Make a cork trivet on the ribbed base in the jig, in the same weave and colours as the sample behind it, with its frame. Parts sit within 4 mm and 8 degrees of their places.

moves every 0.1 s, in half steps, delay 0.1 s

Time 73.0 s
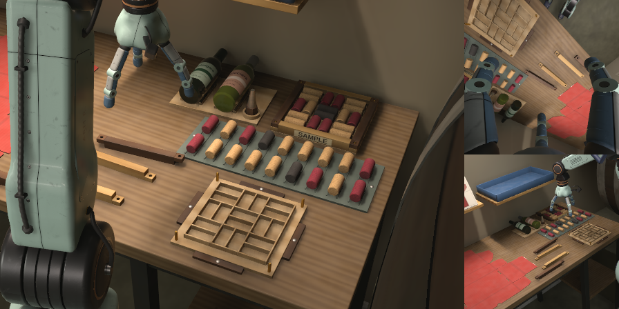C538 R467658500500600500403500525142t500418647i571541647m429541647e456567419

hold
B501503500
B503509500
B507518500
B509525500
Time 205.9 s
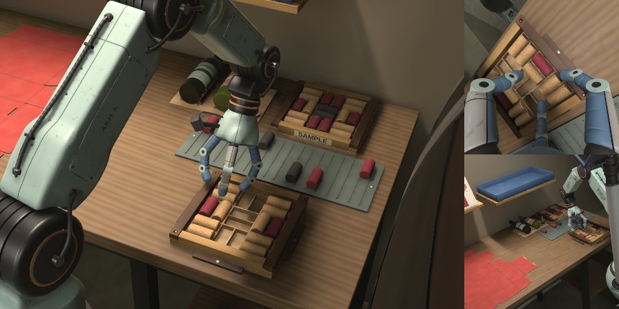C538 R504710495481590460506542591068t500458646i536521647m463521647e477599465

R493498561488464495500
R492500567490466494500
R492500567492466493500
R492500567492464493500
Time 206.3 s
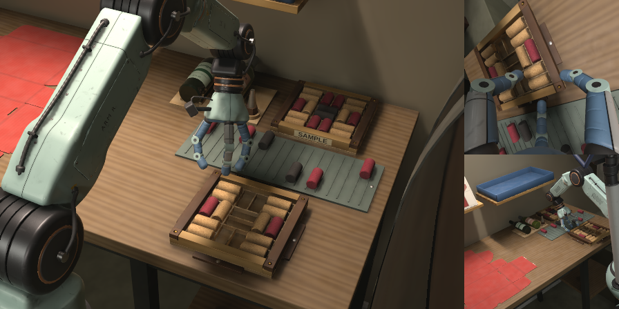C538 R503710509497586450484549586068t500458646i536521647m463521647e472608474

R491500565493464492500
R491500565492464491500
R491500565492464491500
R491500565494464490500
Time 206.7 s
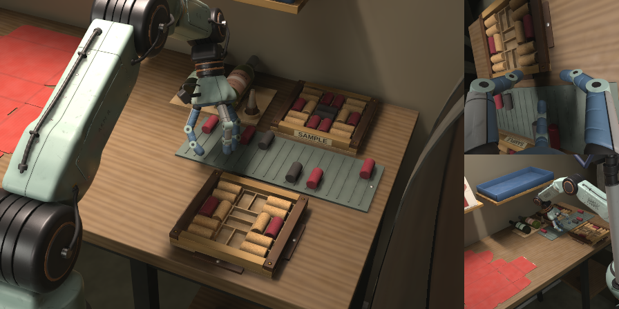C538 R501709523517583446465556575068t500458646i536521647m463521647e466618483

R491500565494464490500
R491500565494466490500
R491500565497466490500
R490500563498464492500
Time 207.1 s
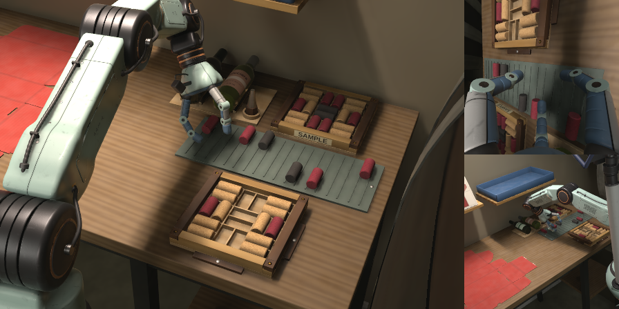C538 R500709538537578450451562561068t500458646i536521647m463521647e459629490

R491502562500464496500
R493504561501464497500
R493506557501464497500
R493506545500466500500
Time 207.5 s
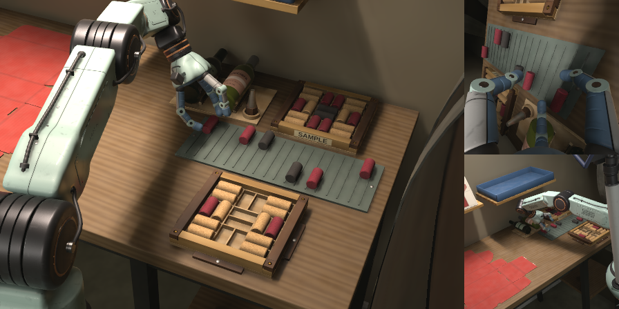C538 R498709552551577462438564546068t500458646i536521647m463521647e453637493

R495506532500466500500
R499502519502472499500
R499502507
R499500503
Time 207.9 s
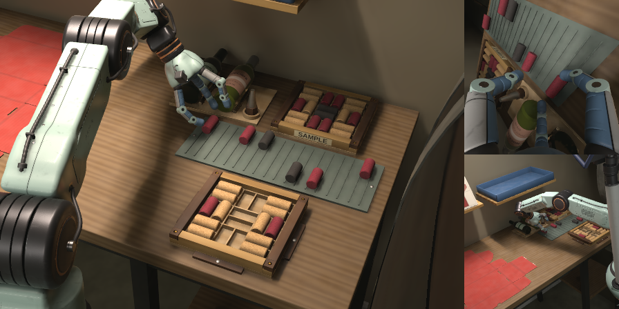C538 R497710558559576474430564531068t500458646i536521647m463521647e450636493

hold
hold
R503516498
R505530497t500505500i495498500m504497500
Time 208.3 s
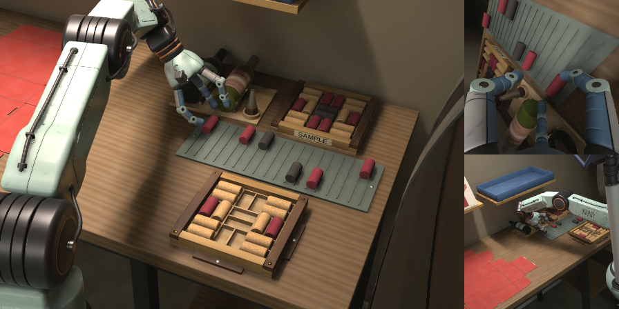C538 R497711559559577474430564531068t500458646i536521647m463521647e449635493

R504528500
R503516501i495497500m505497500
R502510499t500501500i498499500m502499500
Rt500506499i493495498m508496498
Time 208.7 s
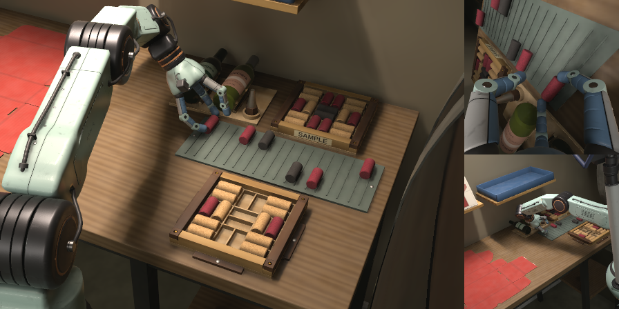C538 R498716558559577474430564531059t500463646i532519647m467519647e450638494

Rt500502500i497498499m504498499
Rt500507498i491495497m510495497
Rt500499500i499501500m501500500
R500496500
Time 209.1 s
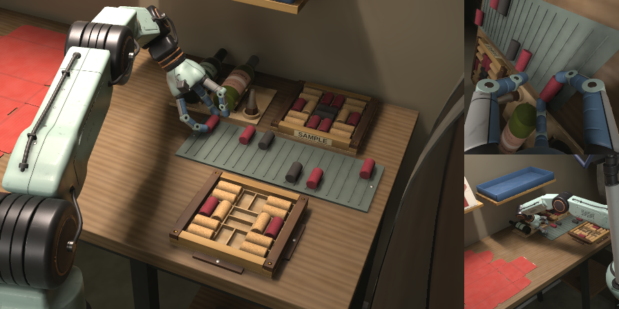C538 R498716558559577474430564531052t500468645i531516646m470516646e450639494

R500486500500500504500t500497501i499502501m500502501
R501474497499500507500i499502501
R503470489498500508500i498501500m502501500
R505470476499500510500
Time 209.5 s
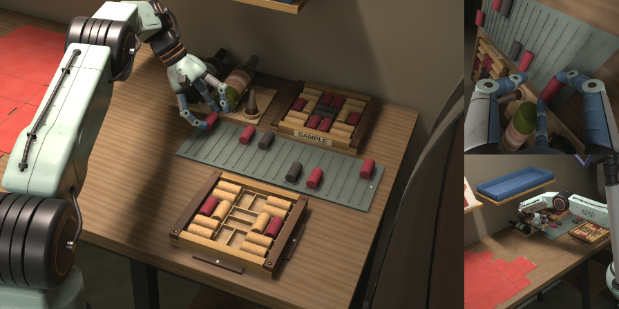C538 R498712558556578474428562531056t500465646i532518647m468518647e451636493

R506478453499502510500
R507484432499502510500
R508492413499502510500i498500500m503500500
R509496406500500509500m503499499
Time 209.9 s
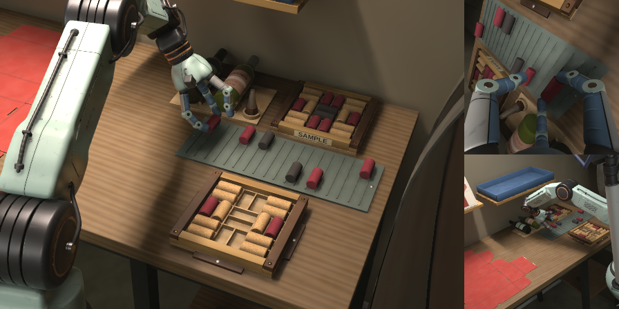C538 R500708546550582473424557531056t500465646i531518647m468518647e453621488

R508498401499500510500i497499499
R508500401499502510500i497499499m503499499
R509500403499502510500
R509500403497502511500i497499499
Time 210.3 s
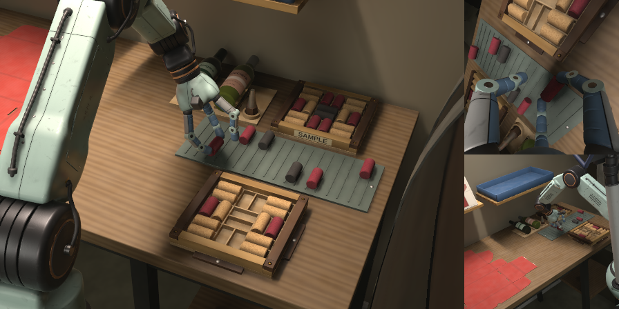C538 R502708524544585473420551531055t500465646i531518647m469518647e456603477

R508500401497502511500
R508500401499502510500m504499499
R508500401499502510500
R509500403499500510500i496499500
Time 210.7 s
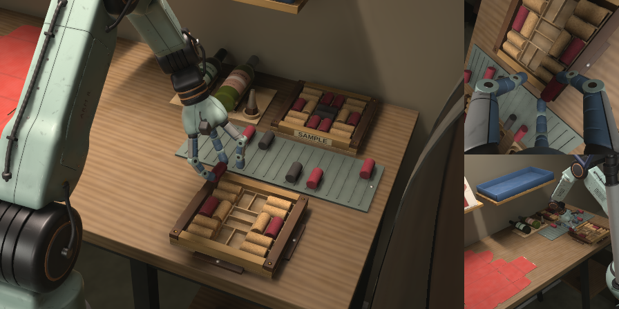C538 R504708502537588472417545532055t500465646i531518646m469518647e459591466

R510500405499500510500
R509500403497502511500
R509502410497502511500
R509502422499502510500m504499500
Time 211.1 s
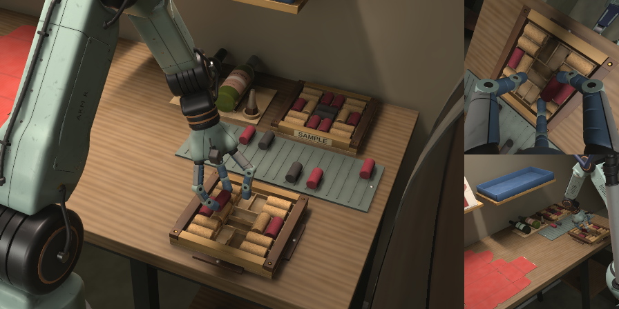C538 R506709481530591471414539532055t500465646i531518647m469518646e461583455

R505500440498502508500
R505500460498500508500i495499499
R503500480
hold
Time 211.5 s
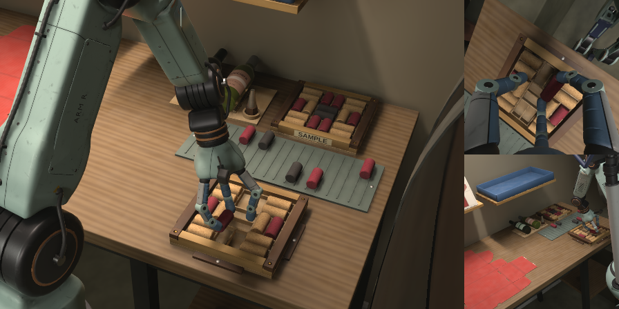C538 R508709469524592470411534532055t500465646i531518647m469517647e463580449

hold
Rm505499499
R501502502i495499498
R503514501500502500500
R503526501498504501500
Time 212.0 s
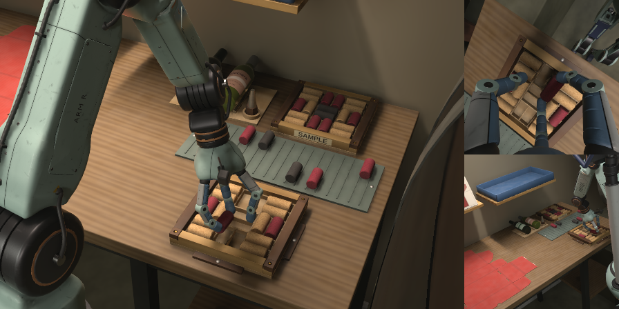C538 R508709469524592470411534532054t500465646i531517647m469517647e464580449

R503528501m505499498
R500526500500500500500t500493500i501503499m499503498
R498516501i503504500m498504499
R498506501i504504500m497504499
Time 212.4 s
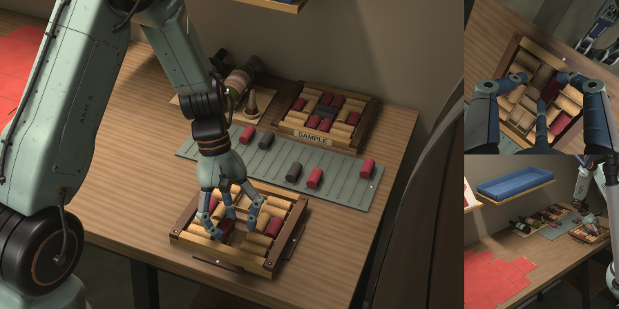C538 R508715469523592469412534533056t500464646i531518646m469518646e466583453

R500502500i503503500m496503500
Ri503502500m496501500
Ri502500500m497500501
Ri501499501
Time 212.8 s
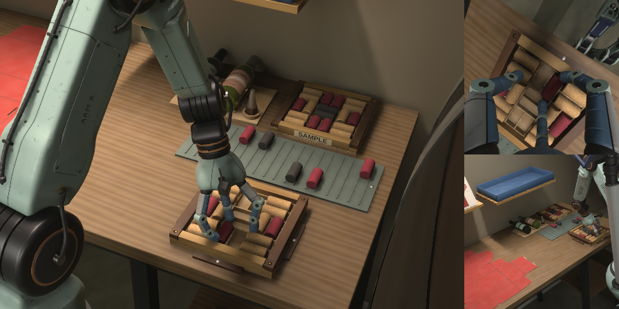C538 R508716469524592469412534533067t500458646i535522646m465522646e467584453

hold
R500498500
R500490500502500499500i501500500
R502484499503500498500
R509480504505500497500
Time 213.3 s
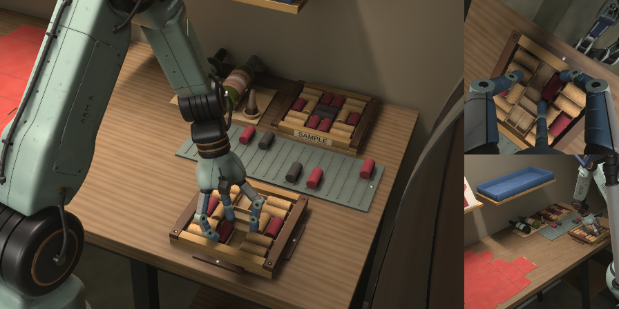C538 R508715469524592470412534533068t500458646i536521647m463521647e466583452

R521480516507500496500
R540484535505500497500
R559490552505500497500
R574498562506500499500
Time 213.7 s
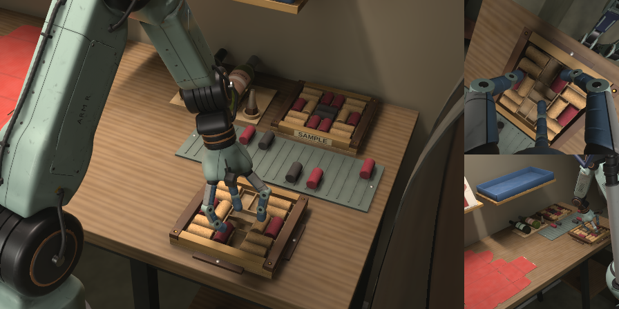C538 R513711473526593473412534534068t500458646i537521647m463521647e466582451

R584500567507500496500
R585500569507498496500
R584500572507498496500
R583500570507500496500
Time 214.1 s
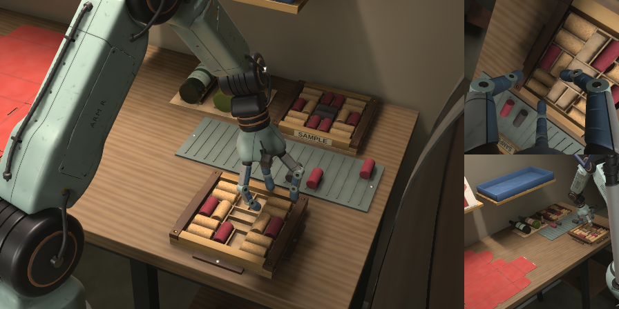C538 R530710488527594478413534536068t500458646i537521647m463521647e474589456

R582502568507500496500
R578504564507500496500
R568506556507500496500
R551506542507498496500
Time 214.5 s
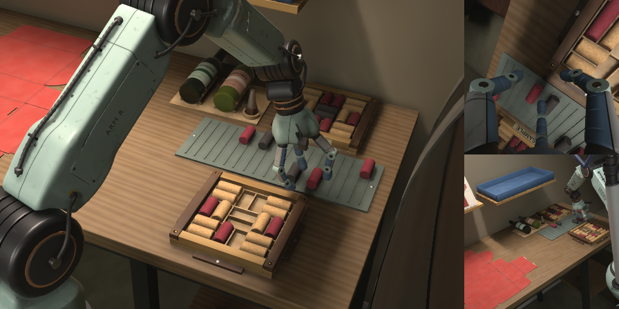C538 R548711504529594482414534537068t500458646i537521647m463521647e483601463

R535504529507498496500
R518502515
hold
hold
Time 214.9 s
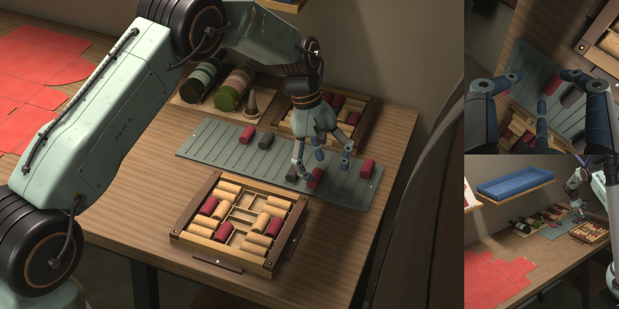C538 R556712511530594486414534538068t500458646i537521647m463521647e487608465

hold
R500514500501500497500
R498528501t500504500i496498500m504497500
R497528499
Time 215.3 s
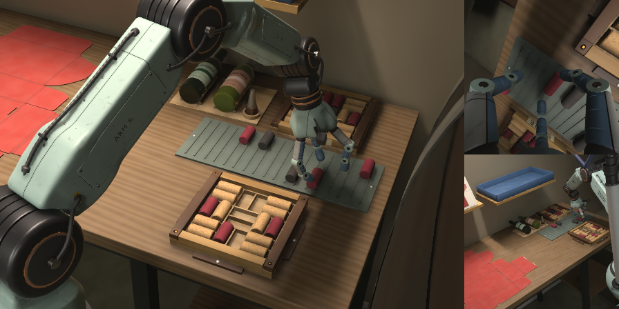C538 R556713511531594486414534538068t500458646i537521647m463521647e487608465

R500518500t500504500i496497500m504497500
R500510500t500501500i499499500m501500500
Rt500504500i495497499m505497499
Rt500503500i497499500m503499500
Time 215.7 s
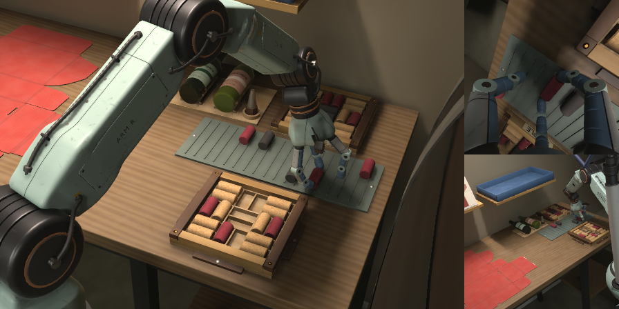C538 R556717511532594486414535538060t500462646i533519647m467519647e487610466

Rt500504499i493496498m507496498
Rt500508498i488493497m512494497
R500498500t500511497i484491495m516491495
R500486500498500501500t500498501i500502501m500502501
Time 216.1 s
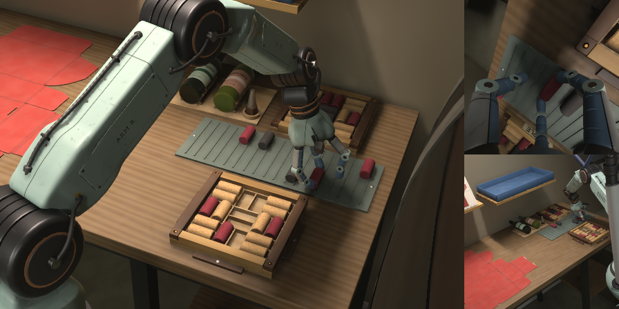C538 R556717511532594486414535538052t500467645i531516646m470516646e487610466

R499474498497500502500i500505501
R493470492495500503500i500506501m500506501
R483470482495500503500t500497501i499504500m501504500
R464476465495500503500
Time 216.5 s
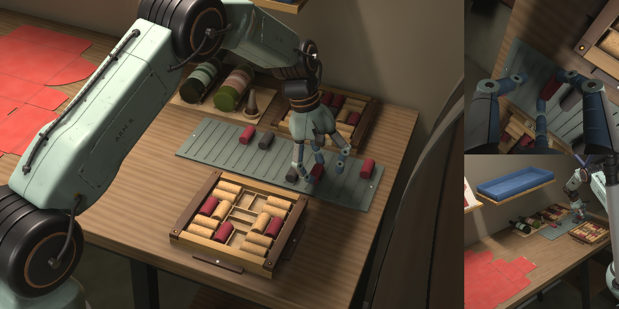C538 R555713510530594484414534538055t500466646i531518647m468518647e487608466

R447486447493500504500m502501500
R436492435493500504500i498500500
R429498427495500503500m502499500
R425500425495500503500i498499499m502498499
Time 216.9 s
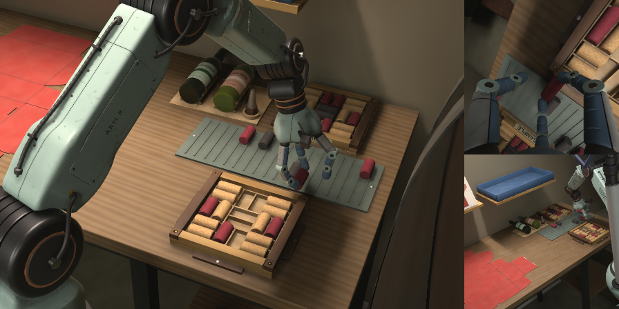C538 R545709499529594480413534536057t500465647i532520647m469520647e481598461

R425500425493500504500i497498499
R425498425491500505500m503498499
R428500426493500504500
R434500432493500504500i497498499
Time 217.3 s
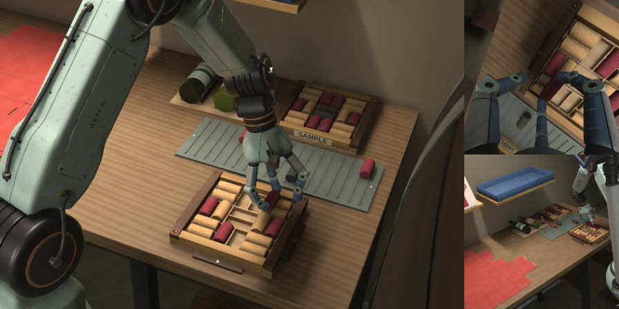C538 R528709482527593476412534534056t500465647i531519647m469518647e473586453

R442500441493500504500
R457500456493502504500m503499499
R472500470493502504500i497499500
R485500486495500503500m504499499
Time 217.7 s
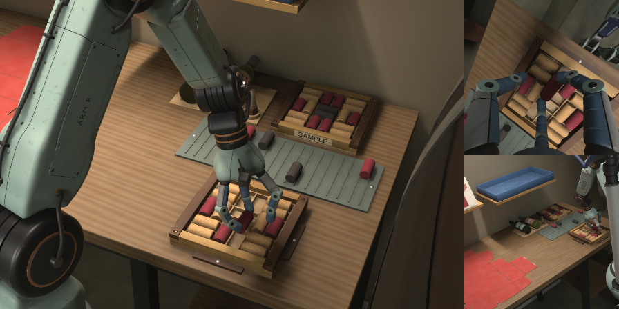C538 R516709468525593472412534533055t500465647i531517646m469518647e467580448

Ri496499500
hold
Rm504499500
R500502500
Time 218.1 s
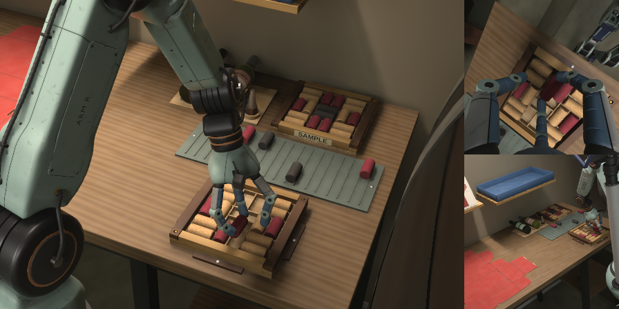C538 R514709466524592470411534532055t500465647i531517647m469518646e466580448

R500514500500502500500
R501526502498502501500
R501530502
R501528502t500494500i501503499m499502499
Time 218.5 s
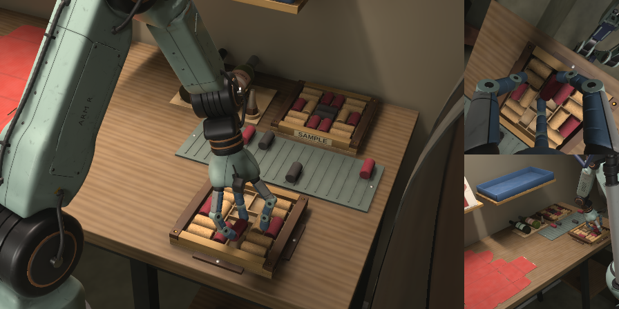C538 R514712466524592469412533532055t500465647i531517647m469518647e468582450

R500516500t500493500i503504499m497503499
R500506500i504504499m496504499
Ri503503500m496503500
R500500500i503501500m497501500
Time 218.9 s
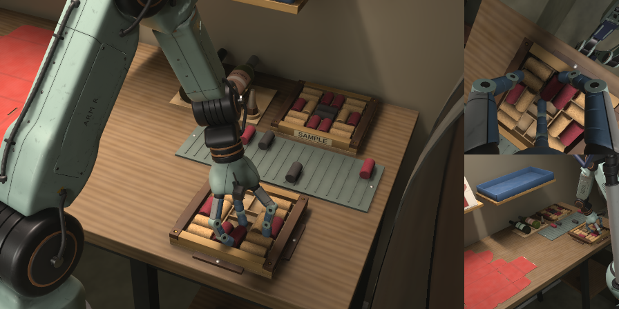C538 R514716466523592469412533532063t500459647i533520646m467520646e470584452

hold
hold
R500492500500500496500
R501482502501500493500
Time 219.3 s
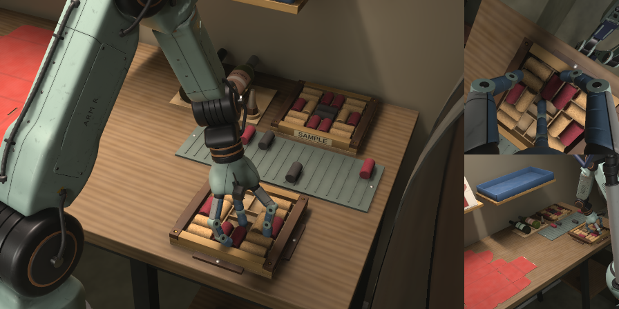C538 R514716466523592469412533532067t500458647i536521646m464521646e470584452

R507478508501500490500
R518480515501500490500
R541484532500500488500
R563490547500500488500
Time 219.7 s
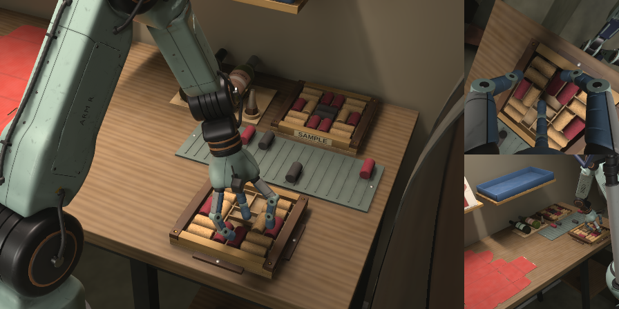C538 R516711468530591470414539533068t500458647i536521646m464521646e467582451

R579496559501498490500
R585498562501498490500
R586498564500498488500
R587500565500498488500
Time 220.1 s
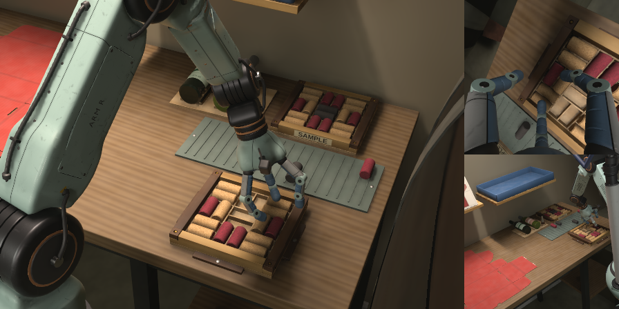C538 R532710481536588470417545533068t500458647i536521646m464521646e473589456

R587500565500498488500
R589500564502500487500
R590500566502500487500
R590500566502498487500
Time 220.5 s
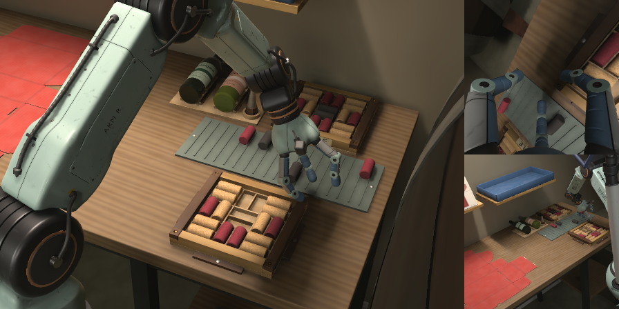C538 R552709495544585471421552532068t500458647i536521646m464521646e481601463

R587502565502498487500
R586504564500498488500
R582504559500498488500
R571506552502498487500
